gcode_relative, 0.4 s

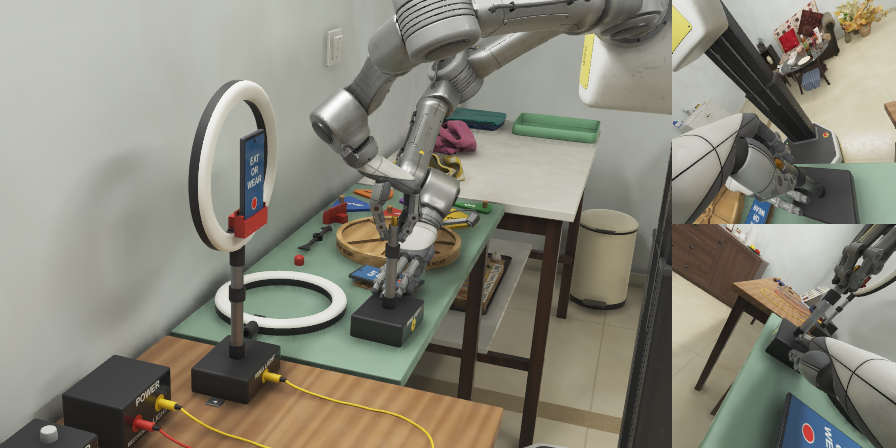R 405 151 792, 5 17 -98, 23 96 17, 40, tips 30 105 101, 29 155 104, 5 166 110, -19 156 105. L 425 286 971, 0 0 -100, 90 44 -1, 12, tips 16 -35 134, 25 -62 135, 6 -63 135, -11 -57 132. Base. Camera 172 1708 1490, 23 -91 -33, -97 -26 4

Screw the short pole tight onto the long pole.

T1 G91 G1 X0.7 Y0.0 Z0.2 A0.0 B0.0 C0.0 S24.2
T2 G91 G1 X-2.3 Y1.3 Z0.3 A-0.1 B0.0 C-44.8 S0.0
T2 M100 (thumb) 0.7 -6.0 -2.8
T2 M100 (index) -0.9 3.2 -1.5
T2 M100 (middle) 0.0 2.3 -1.1
T2 M100 (ring) 0.0 1.2 0.0
